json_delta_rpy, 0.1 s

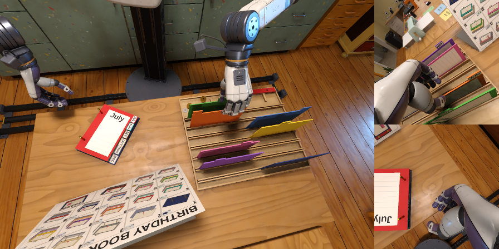R 529 -153 102, -16 59 -79, 67 -52 -53, 31, tips 15 24 124, 21 70 125, 4 70 125, -13 71 121, -27 73 109. L 521 395 180, 0 0 -100, -95 -30 0, 26, tips 15 -26 124, 21 -68 125, 4 -68 125, -13 -68 121, -28 -70 109. Base. Camera 815 269 656, -40 3 -92, -11 99 8

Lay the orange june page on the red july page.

{"left": {"position": {"x": -0.7, "y": -0.1, "z": -11.9}, "grip": 0.18}}
